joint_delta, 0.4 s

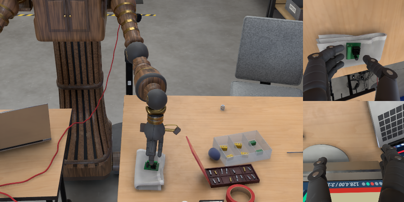R joints 47 22 58 16 -107 -102, 661 -452 114, 0 0 -100, 0 100 0, 126, tips 0 -75 145, 23 74 147, 0 74 147, -23 74 147. L joints 55 12 38 11 -81 159, 764 356 66, 21 -5 -98, 95 -20 22, 44, tips 0 32 145, 23 -30 146, 0 -30 147, -23 -30 146. Torso joints 709. Camera 1901 248 1085, -83 7 -56, 7 100 3

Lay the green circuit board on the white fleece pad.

R500500501500500500500 L459531602518403499501t500501500i500501500m500501500r500500500
